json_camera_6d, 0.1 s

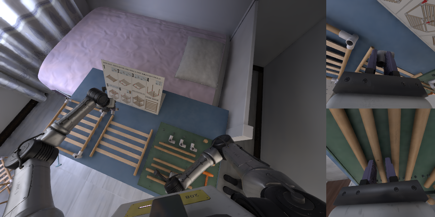R 51 426 651, 0 36 93, 34 -87 34, 25. L -350 -3 742, 0 36 93, 100 -5 2, 20. Base. Camera 784, 0 -36 -93
{"right": {"position": [0.051, 0.426, 0.651], "rotation": [-0.939, -0.322, 0.124, 0.345, -0.875, 0.340], "gripper": 0.025}, "left": {"position": [-0.350, -0.003, 0.742], "rotation": [-0.054, -0.932, 0.359, 0.999, -0.051, 0.020], "gripper": 0.020}, "base": [0.000, 0.000, 0.000]}

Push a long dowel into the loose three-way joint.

{"right": {"position": [0.051, 0.428, 0.655], "rotation": [-0.939, -0.322, 0.124, 0.345, -0.875, 0.340], "gripper": 0.000}, "left": {"position": [-0.350, -0.003, 0.742], "rotation": [-0.055, -0.932, 0.358, 0.999, -0.051, 0.020], "gripper": 0.001}, "base": [0.000, 0.000, 0.000]}
